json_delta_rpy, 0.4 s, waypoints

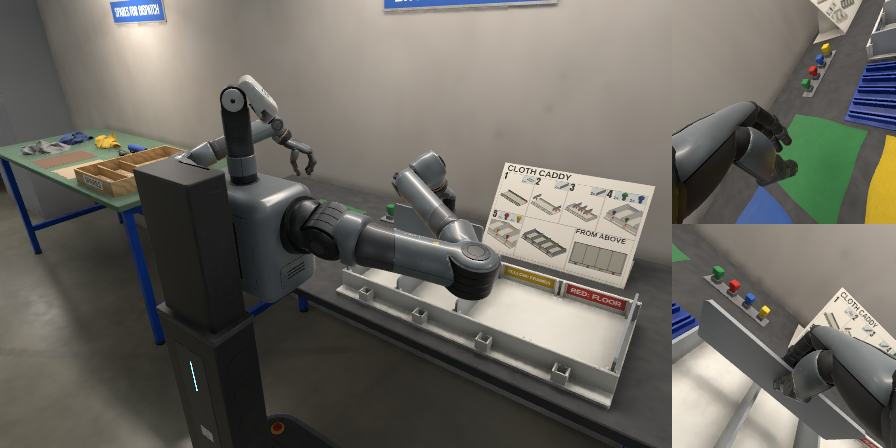R 514 -257 184, 0 0 -100, 100 3 0, 0, tips 17 38 123, 24 54 125, 6 53 124, -13 51 121. L 611 339 204, 0 -1 -100, -81 58 0, 22, tips 17 -27 124, 25 -66 124, 6 -66 124, -14 -66 121. Base. Camera -558 -752 728, 70 57 -43, 61 -79 -4

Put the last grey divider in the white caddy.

{"right": {"position": {"x": -12.5, "y": -109.6, "z": -0.4}, "rotation": {"roll": -0.2, "pitch": -0.1, "yaw": -28.3}, "thumb": {"thumb_x": 4.2, "thumb_y": 32.0, "thumb_z": -16.0}, "index": {"index_x": -2.0, "index_y": -23.1, "index_z": -11.1}, "middle": {"middle_x": 0.0, "middle_y": -7.3, "middle_z": -3.7}, "ring": {"ring_x": 0.9, "ring_y": -5.6, "ring_z": -2.6}}, "left": {"position": {"x": -0.1, "y": 0.1, "z": 0.0}, "thumb": {"thumb_x": 0.1, "thumb_y": 0.6, "thumb_z": -0.7}, "index": {"index_x": 0.1, "index_y": 0.0, "index_z": 0.0}, "middle": {"middle_x": 0.0, "middle_y": 0.6, "middle_z": 0.0}, "ring": {"ring_x": -0.2, "ring_y": 0.0, "ring_z": 0.0}}}
